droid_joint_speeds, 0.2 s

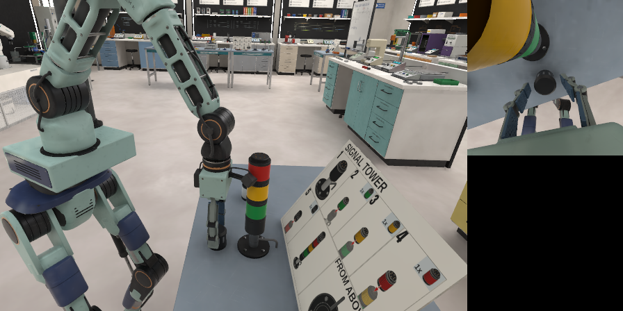R joints -4 37 5 113 -6 30 -8, 474 60 48, 0 0 -100, 35 -94 0, 75. Torso joints 371. Base. Camera 772 -422 524, -42 80 -43, 88 48 3

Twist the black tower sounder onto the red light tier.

[-0.02, 0.14, -0.02, 0.00, -0.02, -0.13, 0.02, 0.52, 0.000, 0.000, 0.000, 0.00]
